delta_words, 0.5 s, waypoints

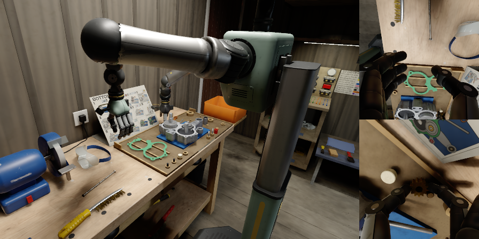R -79 600 1297, 0 100 0, -14 0 99, 28, tips 0 -24 145, 23 103 129, 0 22 147, -23 103 129. L -237 400 760, 1 100 0, -79 1 61, 42, tips 0 31 144, 23 -30 146, 0 -29 146, -23 -29 146. Base. Camera 632, 2 40 92, 100 -4 0

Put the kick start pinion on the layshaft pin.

R up 13 close 17t500512496i500490509m500483493r500490509 L right 0 tipaway 0 open 1t500501500i500500500m500500500r500500500 B500500500
